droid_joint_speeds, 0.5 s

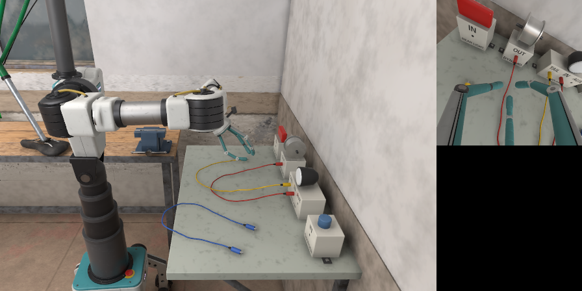R joints 97 13 -99 102 -131 91 14, 609 40 86, 68 -15 -72, -21 -98 0, 30, tips 0 -21 199, 18 11 200, -18 11 200. Torso joints 334. Base. Camera 384 -1026 696, 8 88 -47, 100 -9 1

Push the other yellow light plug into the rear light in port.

[-0.12, -0.34, -0.02, -0.15, -0.06, 0.08, 0.12, 0.83, 0.000, 0.000, 0.000, 0.000, 0.000, 0.000, 0.000, 0.000, 0.000, 0.000, 0.000, 0.000, 0.000]
